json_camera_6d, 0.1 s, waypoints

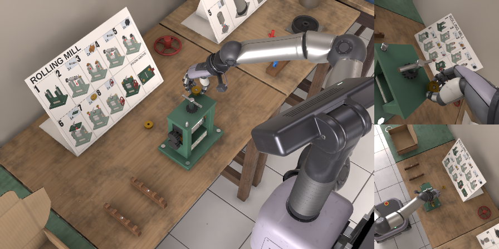R 28 -104 1378, 0 59 81, -94 -26 20, 22, tips 11 23 104, 18 58 105, 3 57 105, -10 53 102. Base. Camera 1241, 0 -59 -81
{"arm": {"position": [0.028, -0.104, 1.378], "rotation": [-0.331, 0.763, -0.555, -0.944, -0.264, 0.198], "gripper": 0.022, "thumb": [0.011, 0.023, 0.104], "index": [0.018, 0.058, 0.105], "middle": [0.003, 0.057, 0.105], "ring": [-0.010, 0.053, 0.102]}, "base": [0.000, 0.000, 0.000]}

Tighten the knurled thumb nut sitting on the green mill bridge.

{"arm": {"position": [0.026, -0.105, 1.378], "rotation": [-0.906, 0.342, -0.250, -0.423, -0.731, 0.535], "gripper": 0.008, "thumb": [0.015, 0.040, 0.099], "index": [0.018, 0.047, 0.103], "middle": [0.003, 0.051, 0.103], "ring": [-0.010, 0.052, 0.102]}, "base": [0.000, 0.001, -0.001]}
